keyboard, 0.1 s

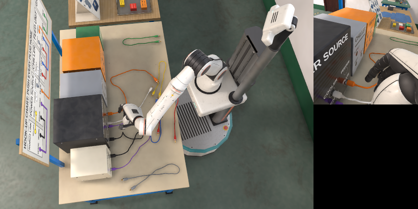R -176 1516 520, -46 89 -6, -13 -1 99, 54, tips 23 14 177, 21 118 178, 9 62 105, -14 57 94, -30 55 85. Base. Camera 1683, 2 93 38, 100 -3 0

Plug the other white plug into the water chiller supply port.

> d1 r1 w1 B -14 -12 0.0
